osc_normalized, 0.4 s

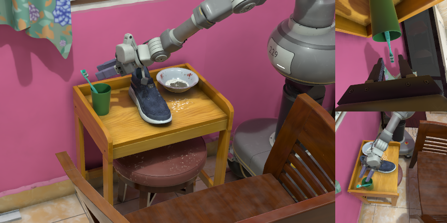R 779 -183 671, 81 -39 -43, 44 90 1, 40. Camera 1359 1437 1641, -39 -74 -55, -90 44 5

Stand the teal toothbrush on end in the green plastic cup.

[-0.259, 0.134, 0.374, -0.002, 0.006, -0.009, 0.15]
